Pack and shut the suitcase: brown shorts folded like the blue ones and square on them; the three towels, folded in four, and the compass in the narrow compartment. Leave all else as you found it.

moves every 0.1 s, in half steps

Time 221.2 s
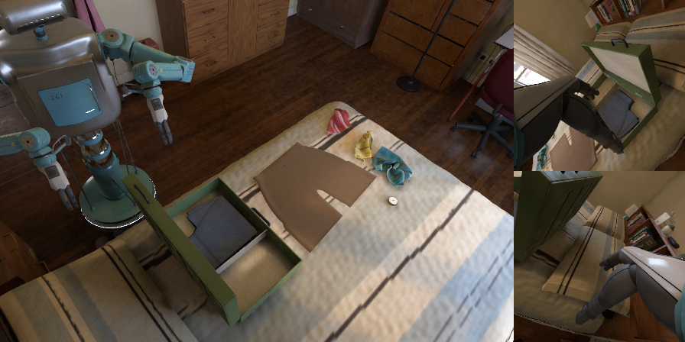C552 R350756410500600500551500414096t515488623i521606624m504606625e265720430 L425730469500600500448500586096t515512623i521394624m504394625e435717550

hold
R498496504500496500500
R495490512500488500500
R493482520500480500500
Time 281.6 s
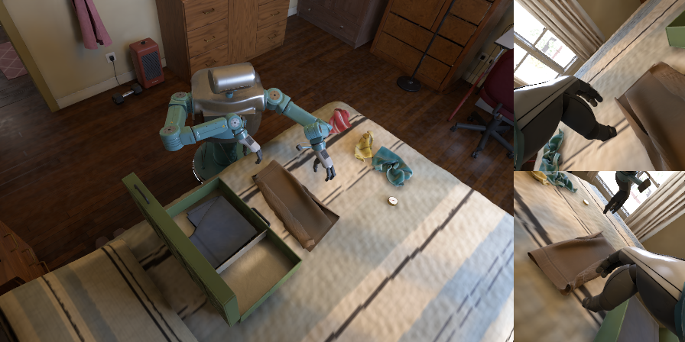C552 R516807507500600500584500445057t515511625i521583625m504583626e426769498 L599802482506600493433509574058t515490625i521417625m504417625e607800555

hold
hold
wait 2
R502500500
hold
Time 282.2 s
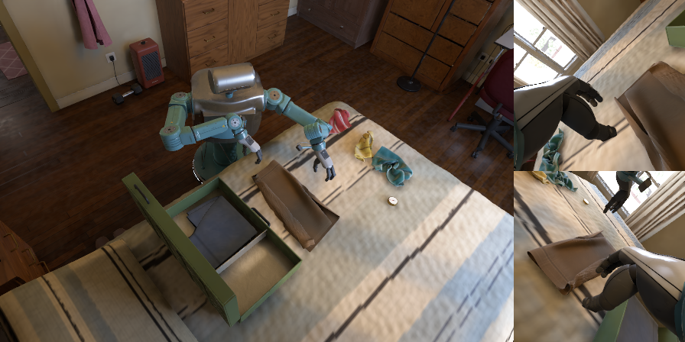C552 R516807507500600500584500445057t515511625i521583625m504583626e426769498 L599802481506600493433509574058t515490625i521417625m504417625e607800555

hold
hold
R512512495500502500500t500494500i500506500m500505500 L497512488500502502500t500506500i500494500m500495500
R526524491500506500500t500489500i500511500m500511500 L491526474498504504500t500511500i500488500m500489500
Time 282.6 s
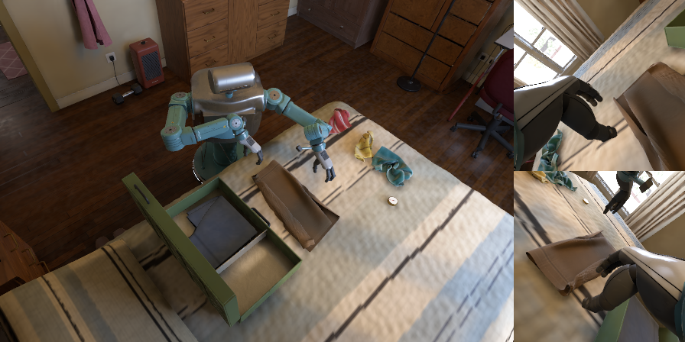C552 R517809507500600500583500444063t515508625i521586625m504586626e427769498 L599804480505600493434508574063t515492625i521414626m504414625e607800555

R541534486500510500500t500484500i500513501m500516500e538506502 L486542457498506506500t500516500i500484500m500484500
R551540484500512500500t500486499i500515499m500516499 L483550447498506508500t500515499i500488500m500484500
R555544483500512498500t500490499i500510499 L481554443496506508500
R555548483500512498500 L479554443496508508500i500496499
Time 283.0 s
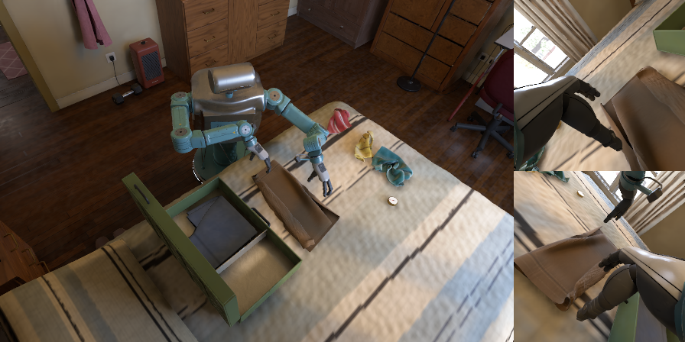C552 R528818503500600500578500438096t515491624i521603625m504603625e437772498 L595815469499600491437506577096t515509624i521399626m504397625e603805551

R553546483500512498500 L479554445496508508500
R553546483498512500500 L481554445496506508500
R555546483498512500500 L481554443496506508500i500499500
R555546483498512498500 L481554443496508508500
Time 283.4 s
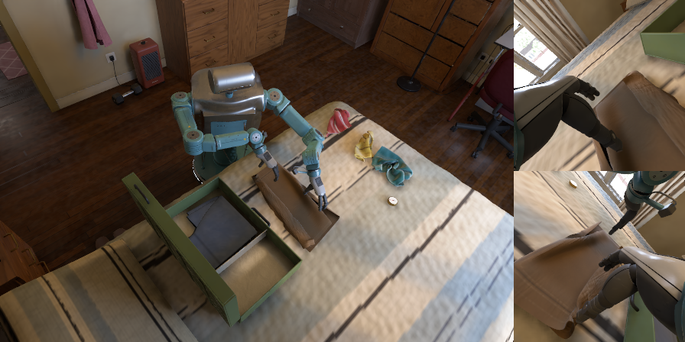C552 R540827499500600500572500431096t515490624i521603625m504604625e448778501 L590826456493599489441504580096t515509624i521396625m504396625e598810546

R553544483500512498500 L481554443496508508500
R551546482500512498500 L483554447496506506500
R535558488498508498500e535544516 L484562461496504504500
R514566493498504498500e516556509 L485570475
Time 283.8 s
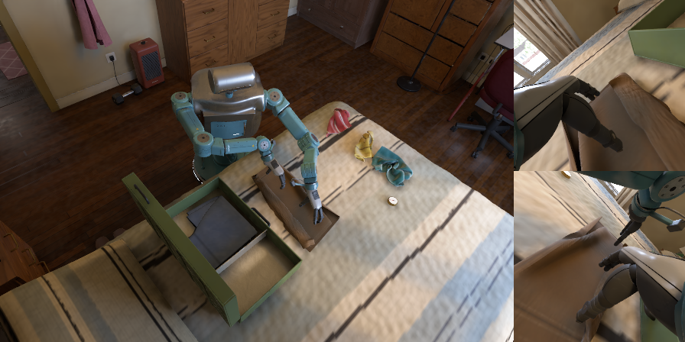C552 R548839496500600500567500426096t515490624i521603625m504604625e458785505 L587839447488599488444503583096t515510624i521397625m504396625e592814542

R502562498e502558504 L489562485
R500548500e498552506 L492546492
R500526500e498532504 L496526498
hold
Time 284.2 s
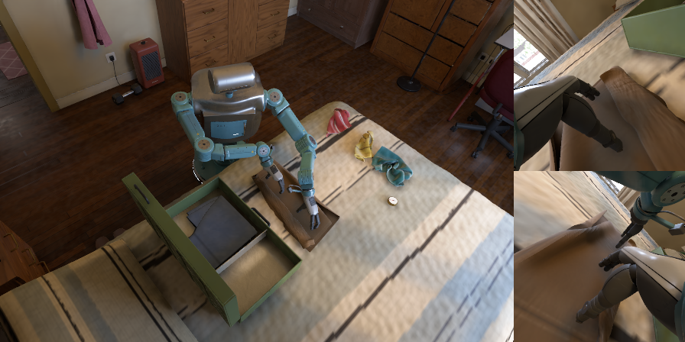C552 R548847496501600500567499426096t515490624i521603625m504604625e458795506 L585847445488598487444504583096t515510624i521397625m504396625e589818542

hold
hold
R498502498 L500502500
R498506498 L498504500
R498508498 L498506498
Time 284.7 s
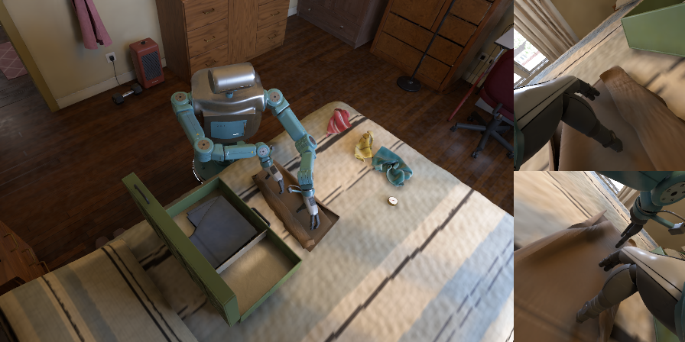C552 R548848496501600500567499426096t515490624i521603625m504604625e458796505 L585848445488598487444504583096t515510624i521397625m504396625e589818542

R498508498 L498508498
R498508498 L498508498
R498508500 L498508498
R498506500
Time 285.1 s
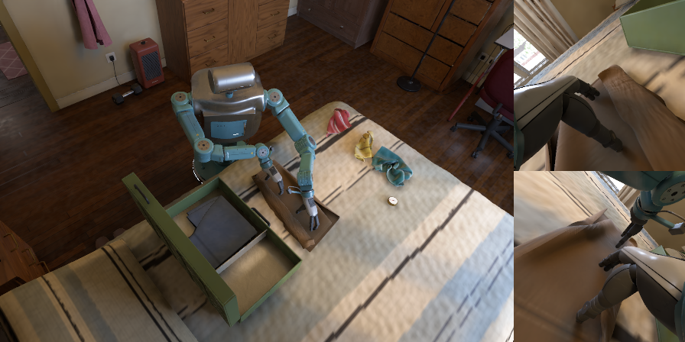C552 R548849496501600500567499426096t515490624i521603625m504604625e458797505 L585849445488598487444504583096t515510624i521397625m504396625e589819542

hold
hold
R494500494m500500501 L492500494
R489500489 L485500487
R485498485t500499500 L479500485
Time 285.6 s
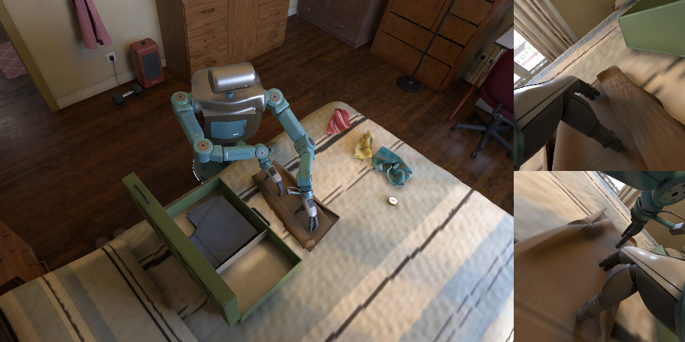C552 R547849495501600500567499426096t515490624i521603625m504604625e456797505 L583849443488598487444504583096t515510624i521397625m504396625e587818541

R483500483 L477498483
R483500483 L477498483
R481500485 L477500483t500501500
R483500485t500501500m500499500 L479500483
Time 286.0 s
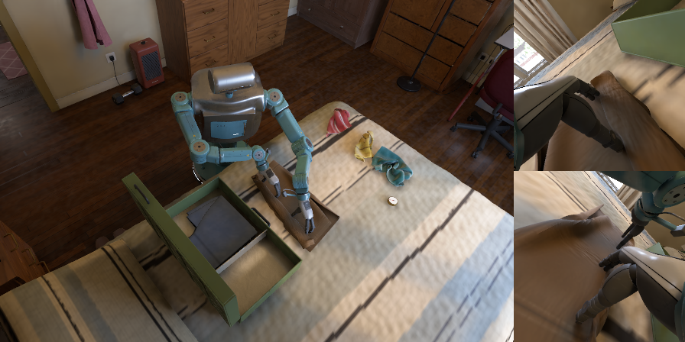C552 R543849491501600500567499426096t515489624i521603625m504604626e452797503 L578849440488598487444504583096t515510624i521397625m504396625e584818537

R483500483 L477500481
R483500485 L477500481t500499500
R483500485 L477500483
R483502483 L479500483
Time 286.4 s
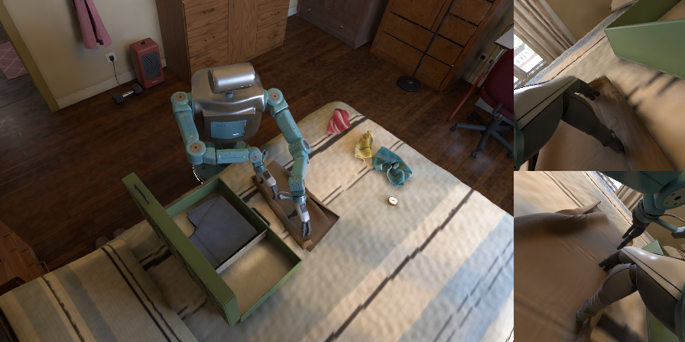C552 R539849488501600500567499426096t516490623i521603625m504603626e449797502 L573849436488598487444504583096t515510623i521397625m504396625e579817533

R483502483 L479500483
R483500483 L479500483
R483500485 L479500483
Rm500500499 L487500489
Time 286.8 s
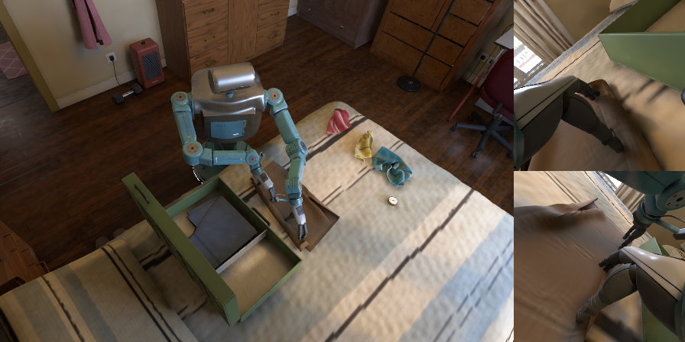C552 R536849485501600500567499426096t516490623i521603625m504603626e445797500 L570849433488598487444504583096t515510623i521397625m504396625e575815530

hold
R500500500
hold
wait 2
R498500498 L496502496
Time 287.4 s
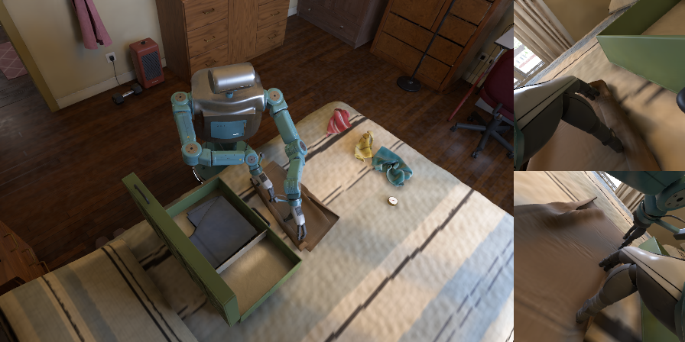C552 R535849484501600500567499426096t516490624i521603625m504603625e444797500 L568849432488598487444504583096t515510623i521397625m504396625e574815530

R494500494 L492502494
R492502492 L490500492
R490502492 L490500492t501500500
R490502494e492492496 L490500492
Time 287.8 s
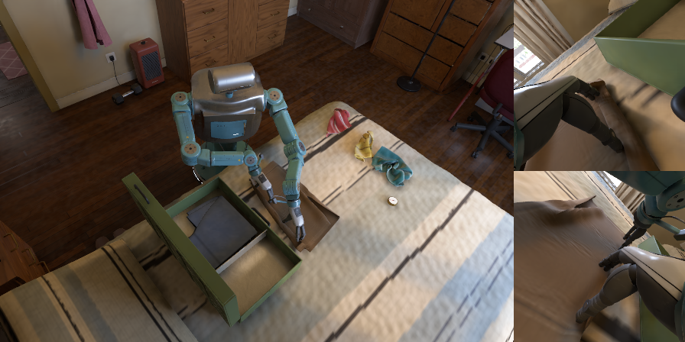C552 R534850483501600500567499426096t516490624i521603625m504603625e443797500 L567849431488598487444504583096t515510623i521397625m504396625e572815528

R492500494 L490500494
R492500492m500500501 L490502494
R492500492 L490502492
R492500492t501499500 L490500492
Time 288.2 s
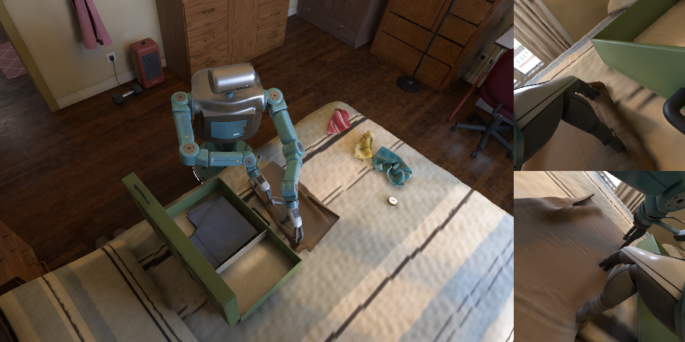C552 R532850481501600500567499426096t516491624i521603625m504604625e441796499 L565849429488598487444504583096t516510623i521397625m504396625e570814527

R492502494t500499500 L492500494
R490502494 L490502494
R490502494t499500500 L490502492
R492500492 L490500492
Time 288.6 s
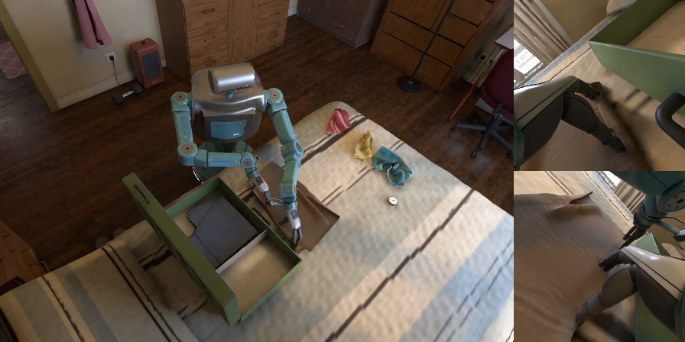C552 R530850480501600500567499426096t516490624i521603625m504603626e440797499 L563850428488598487444504583096t515510623i521397625m504396625e568813526

R492500492 L492500492
R492500492 L492502492
R492502494 L490502492
R492502494 L490502492m501500500
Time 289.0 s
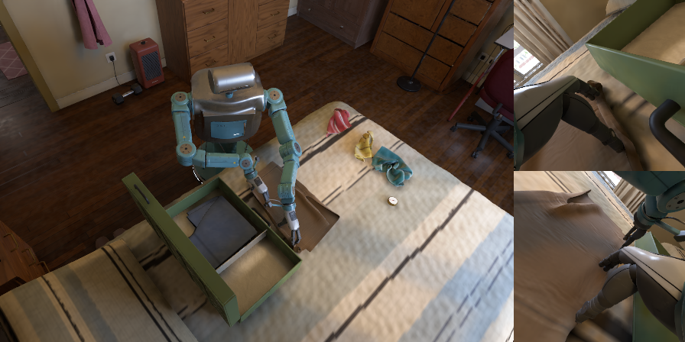C552 R529850478501600500567499426096t516490624i521603625m504603626e438797499 L561850426488598487444504583096t515510623i521397625m504396625e566812524

R492502494 L490500492
R492500492 L490502494
R490500492 L490502494
R490500492 L492502492m500501500
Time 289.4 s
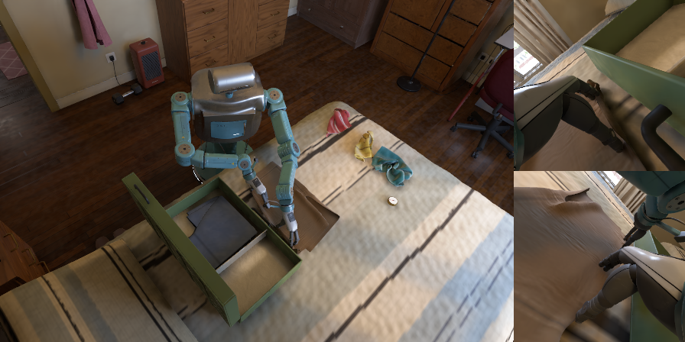C552 R527850477501600500567499426096t516490624i521603625m505603626e436797498 L559850424488598487444504583096t515510623i521397625m504396625e563811523

R490502492 L490500492
R492502492 L490500492
R492500492 L492500492
R490500492 L492500492
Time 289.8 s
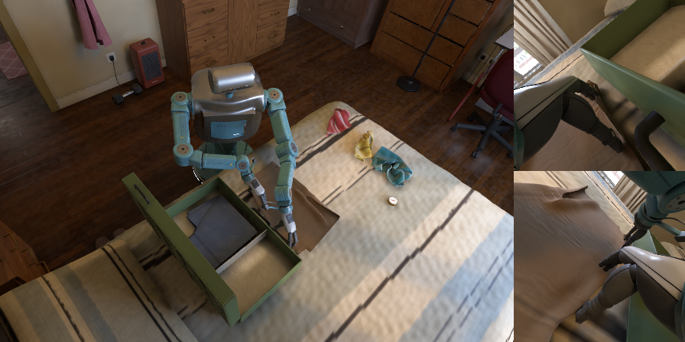C552 R525850475501600500567499426096t516490624i521603625m505603626e435797498 L557850423488598487444504583096t515510623i521397625m504397625e560809521

R490500492 L490500492
R490500492m499501499 L490500492m500499500
R492500494 L492500494
R496500496 L494500496
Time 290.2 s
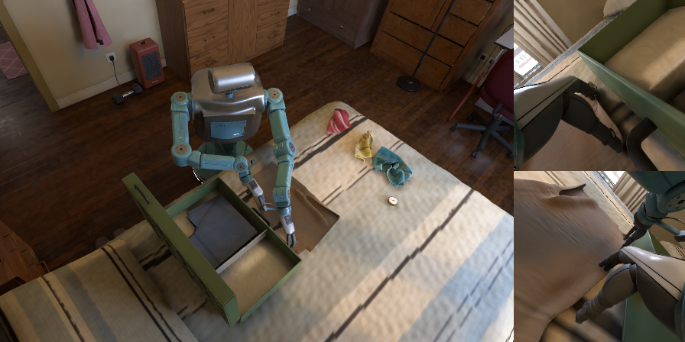C552 R523850473501600500567499426096t516490624i521603625m504604625e433797498 L555850421488598487444504583096t515510623i521397625m504396625e557807520

hold
hold
Rm500499501
R500498500 L500498500t500496501i500504500m500503500
R498488502 L504480504t500490501i500510500m500508500
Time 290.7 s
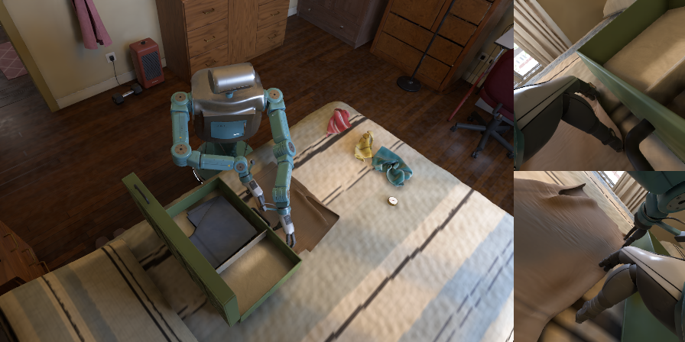C552 R523850473501600500567499426096t516490624i521603625m504604625e433797498 L555849421488598487444504583095t515508624i521400625m504398625e557806520

R496476504 L508458508500502502500t500487501i500513500m500512500
R494460506500500502500 L513440517500504500500i500512500m500512500e540490508
R492452508 L521430527502506500500i500506500m500512500
R490448509 L534436544502510498500t500497498i500506500m500505500
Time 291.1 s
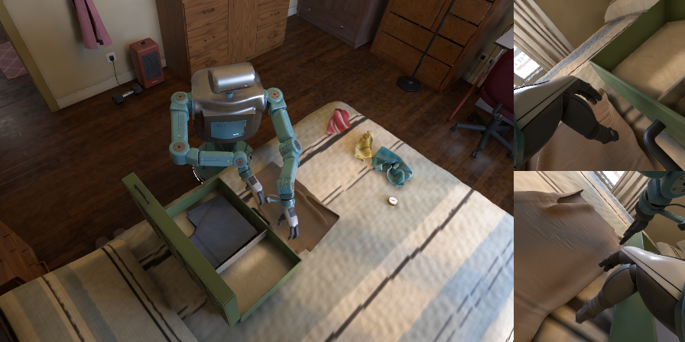C552 R521841474500600500567500426096t516490624i521603625m504603626e432793497 L559836425488598488447504584068t515496625i521413625m504413625e565805522

R486448509e488466495 L547448556502516496500t500494499i500505500m500505500
R481450511 L553456563504520496500t500497500m500504500
R477452513 L553456563504520496500t499500500i500501500m499500500
R475454515 L553456563504520496500t500490500i500507500m500503500
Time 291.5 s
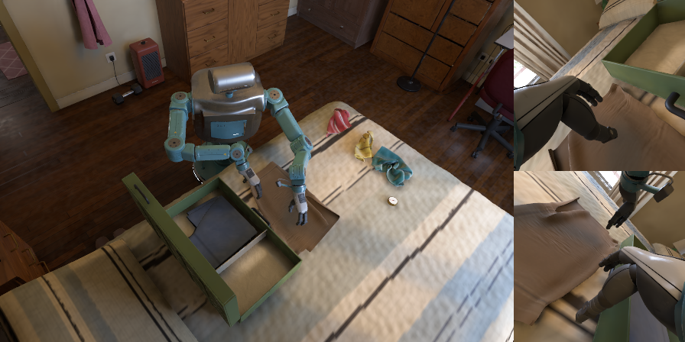C552 R518832477500600500567500426096t516490624i521603625m504603626e428786496 L568828437490599490457504590061t515492624i521417625m504416625e580807530

R477452515 L553456561504520494500t500498500i501500500m500501500
R477452513 L553456563504520494500t500495500i500503500m500503500
R475452513 L555458563504520496500t500502500i500497500m500501500
R475454513 L559466565504522496500m500500499
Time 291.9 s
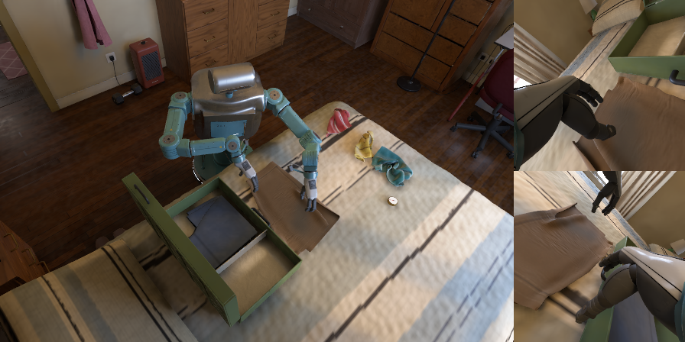C552 R513821480500600500567500426096t516490624i521603625m504603626e423781496 L579818450493600494471504595054t515488625i521420625m504418625e592806538

R475454515e480470501 L561476567504524496500m500499500
R475452515e480466503 L561480567504524496500e553488559
R475452513 L561480567502526496500
R475452513 L561478569502526496500
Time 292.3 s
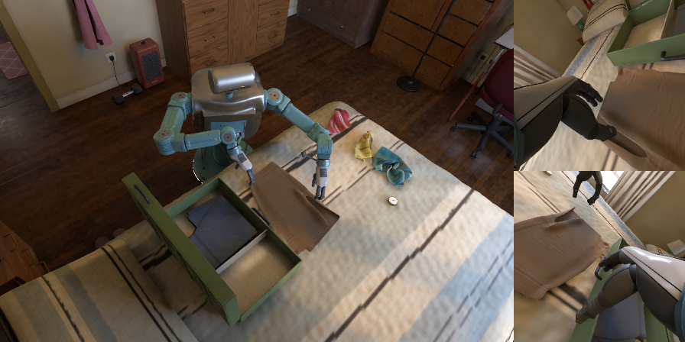C552 R507811483500600500567500426096t516490624i521603625m504603626e418775497 L592813464495600496488503599057t515489625i521418625m504417625e603804551

R477454513 L561482567504526496500
R475454513 L561480567504524494500
R477454515 L559480565504524494500
R479460511 L547484556502520496500
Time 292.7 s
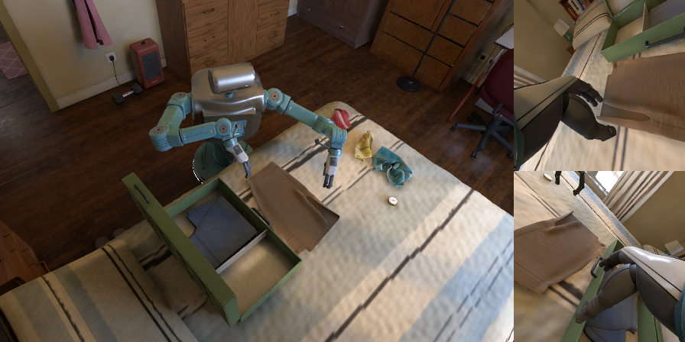C552 R502800486500600500567499426096t516490624i521603625m504603626e414771498 L606809480499600499509501600057t515489625i521418625m504417625e611801563

R486472507 L536488542502516498500
R492486504 L521494521
L508498506
hold
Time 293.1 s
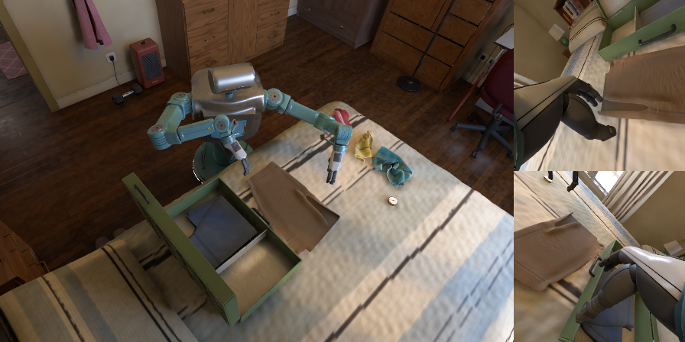C552 R500798487500600500567500426096t516490624i521603625m504603626e413769498 L610808484500600500514500599057t515489625i521418625m504417625e613799567

R500500500
L498502500500502500500t500497500i500503500m500503500
L490512502500508500500t500495500i500505500m500505500
L482526503500514500500i500505500m500505500
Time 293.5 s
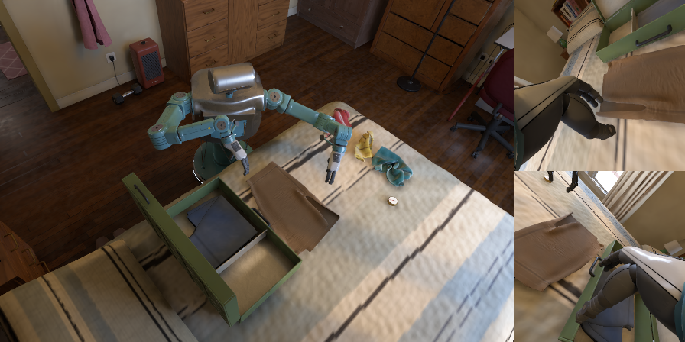C552 R500798487500600500567500426096t516490624i521603625m504603626e413769498 L609809485500600500518500598050t515486625i521421625m504420625e613800567

L472538505500522500500t500499500i500501500m500501500
L466548508500528500500t500493499i500504499m500502499
L462554508500532500500t500499500i500502500m500502500
L462554508500532500500t500496500i500503500m500502500
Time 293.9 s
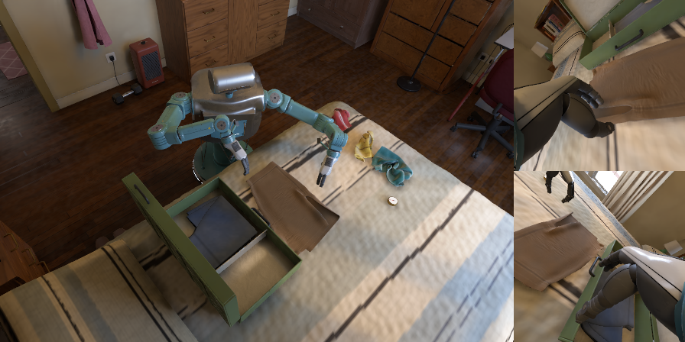C552 R500798487500600500567500426096t516490624i521603625m504603626e413769498 L602818486500600500535500594043t515482624i521424625m504422625e613804570

L460554506500532500500t500491499i500507500m500505500
L460552508500532500500t500501500i500499500m500501500
L462554508502532500500
L464558506502530500500i500496500
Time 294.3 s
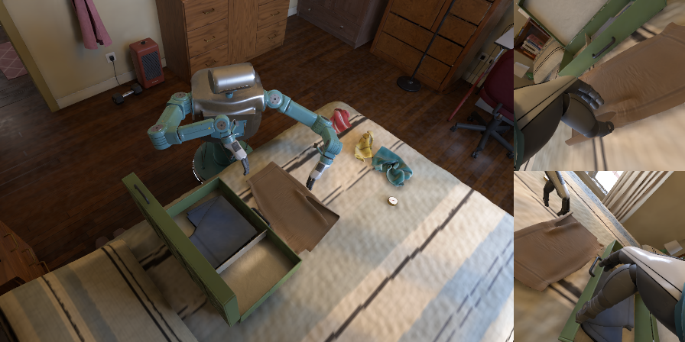C552 R500798487500600500567500426096t516490624i521603625m504603626e413769498 L594829488501600500556499583040t515480624i521425625m504425625e611809571

L466570500500526500500t500502500
L472578497500524500500
L478570495500518500500
L484554497500514500500
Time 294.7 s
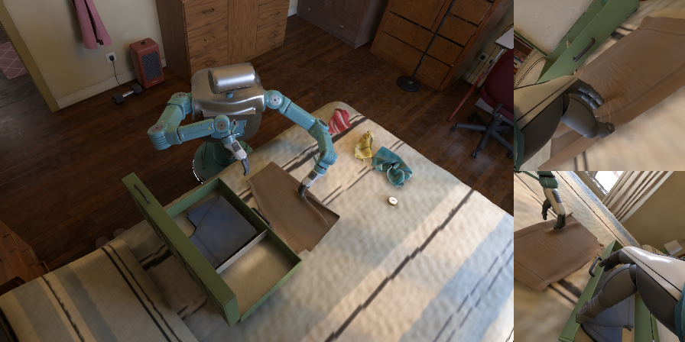C552 R500798487500600500567500426096t516490624i521603625m504603626e413769498 L587846487501600500570499571043t515482624i521424625m504424625e608815571

L490528498
L496510500
hold
hold
Lt500501500
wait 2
L500504500
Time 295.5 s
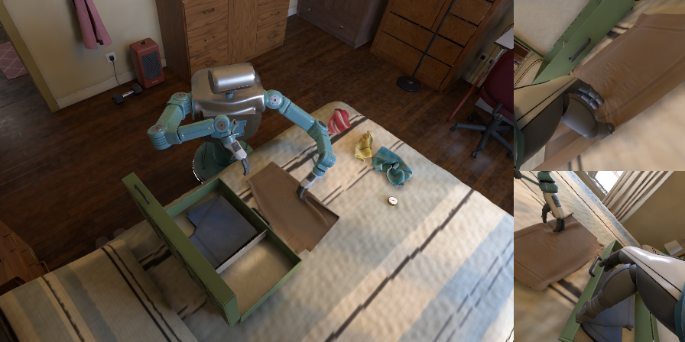C552 R500798487500600500567500426096t516490624i521603625m504603626e413769498 L587848487501600500572499570043t515482624i521424625m504424625e608817570

hold
hold
hold
L500504500t499501501
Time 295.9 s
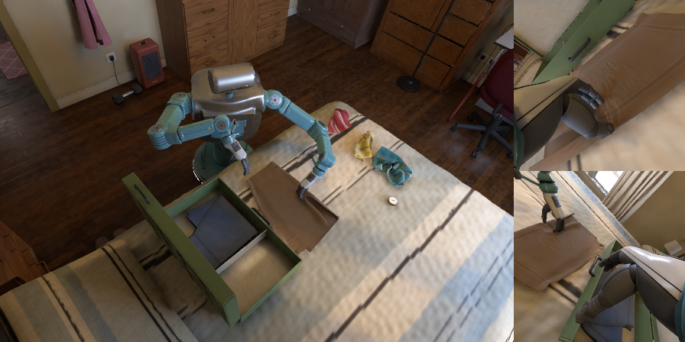C552 R500798487500600500567500426096t516490624i521603625m504603626e413769498 L587848487501600500572499570043t515482624i521424625m504424625e608817570

hold
hold
hold
hold
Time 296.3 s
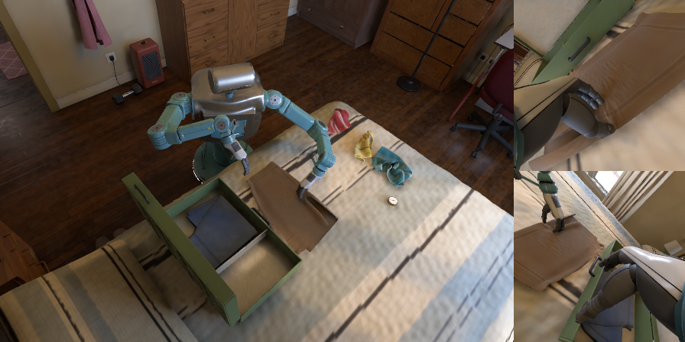C552 R500798487500600500567500426096t516490624i521603625m504603626e413769498 L587849487501600500572499570044t515484625i521424625m504424625e608817570

L500504500t500499500
hold
Lt501499499
hold
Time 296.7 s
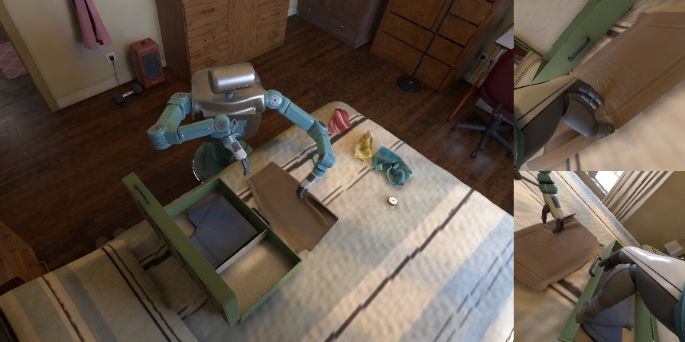C552 R500798487500600500567500426096t516490624i521603625m504603626e413769498 L587849487501600500572499570044t515483625i521424625m504424625e608817571

hold
hold
hold
Lt500499500
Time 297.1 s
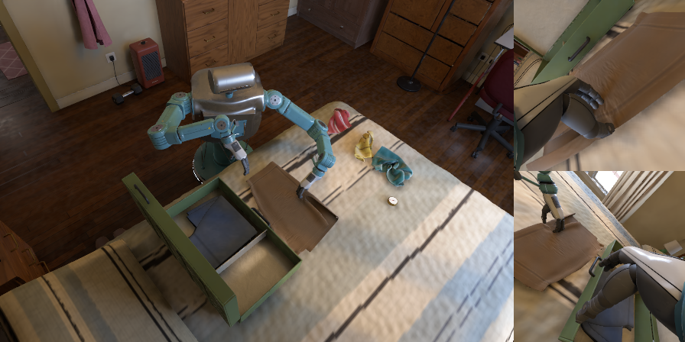C552 R500798487500600500567500426096t516490624i521603625m504603626e413769498 L587849487501600500572499570044t515483624i521424625m504424625e608817571

hold
hold
Lt500495500i500504500m500505500
L500502500
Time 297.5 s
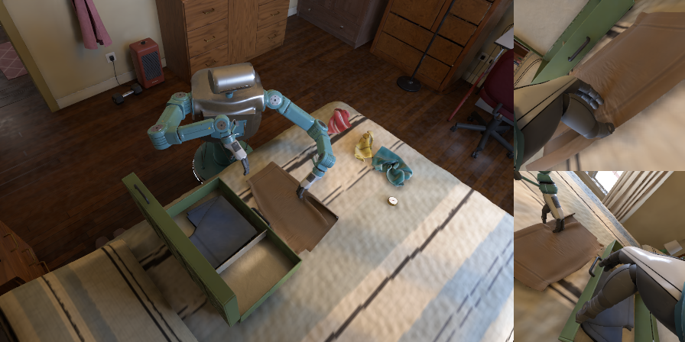C552 R500798487500600500567500426096t516490624i521603625m504603626e413769498 L587849487501600500572499570042t515482624i521425625m504425625e608817571

L500504500i500504500m500505500
Lt500497500i500504500m500505500
Lt500497500i500504500m500505500
L502504500t500497500i500504500m500505500
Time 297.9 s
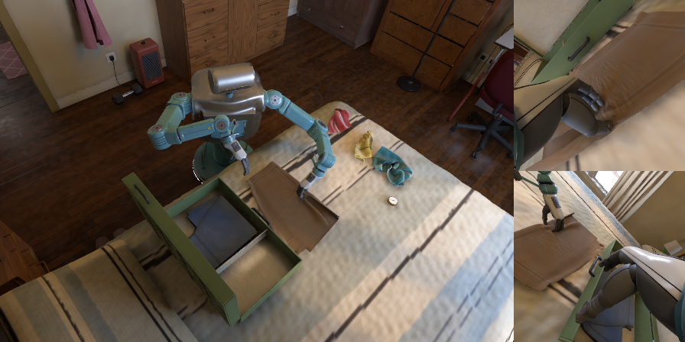C552 R500798487500600500567500426096t516490624i521603625m504603626e413769498 L587849487501600500572499570032t515477624i521429625m504431625e607817571

Lt500497500i500504500m500505500
Lt500497500i500505500m500505500
L500504500t500496500i500505500m500505500
Lt500496500i500506500m500506500
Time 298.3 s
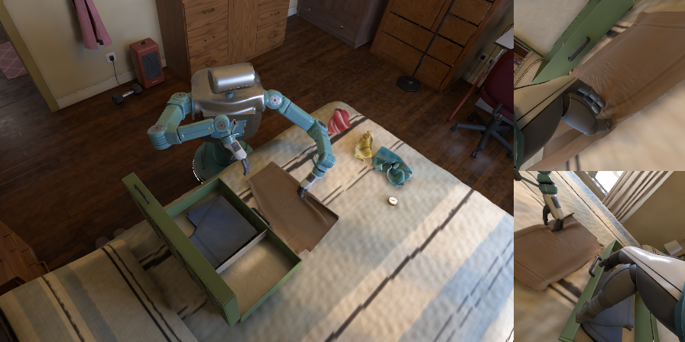C552 R500798487500600500567500426096t516490624i521603625m504603626e413769498 L587849487500600500572500570025t515474624i521432626m504436626e607817571

Lt500496500i500506500m500506500
Lt500496500i500507499m500506499
L502506502t500495500i500503499m500506499
Lt500495500m500506500
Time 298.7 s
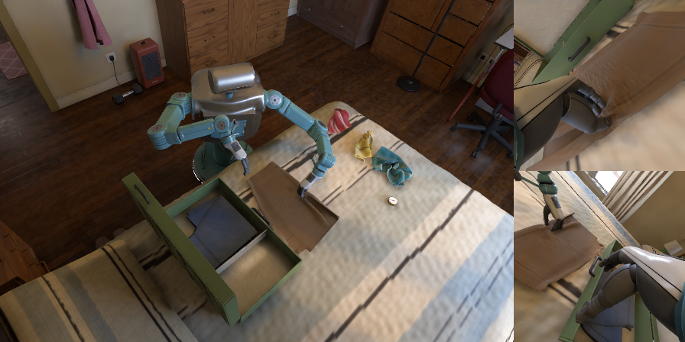C552 R500798487500600500567500426096t516490624i521603625m504603626e413769498 L587849487500600500572500570017t515471625i521435626m504442625e607817571

Lt500494500
Lt500494500m500506500
Lt501493500m500502499
Lt501492499
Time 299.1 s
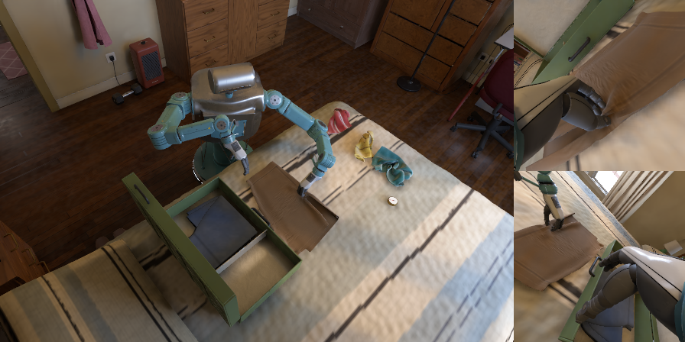C552 R500798487500600500567500426096t516490624i521603625m504603626e413769498 L587849487500600500572500570014t514469625i521435626m504444627e607817571

Lt501491499
Lt501492497i500503499m500505498
L500504500t501488496i500507498m500507497
Lt502484494i500510497m501509496
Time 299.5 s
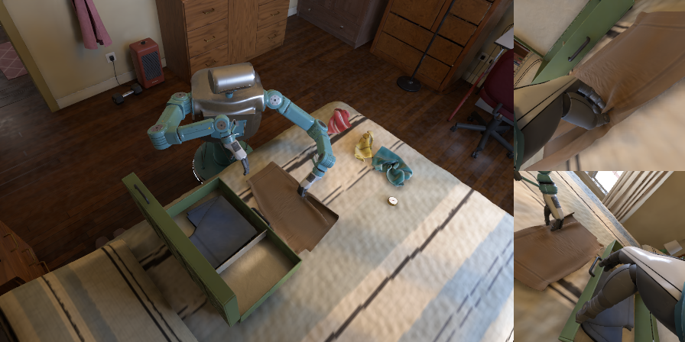C552 R500798487500600500567500426096t516490624i521603625m504603626e413769498 L587849487501600500572500570007t515463624i521437625m504444626e607817571

L502506500m501508497
Lt501491497
hold
Li499504499
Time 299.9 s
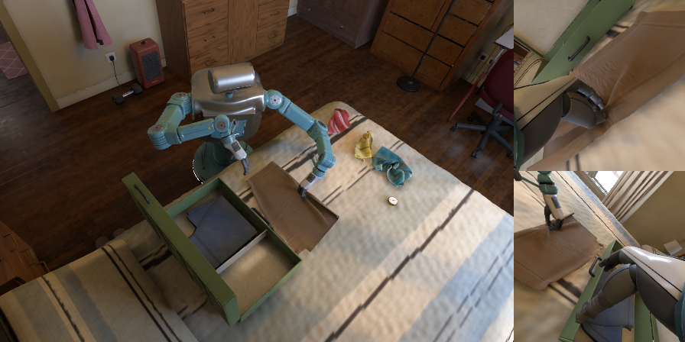C552 R500798487500600500567500426096t516490624i521603625m504603626e413769498 L587849487501600500572500570000t516457623i521441624m504447625e607817571

hold
L500506502
hold
hold
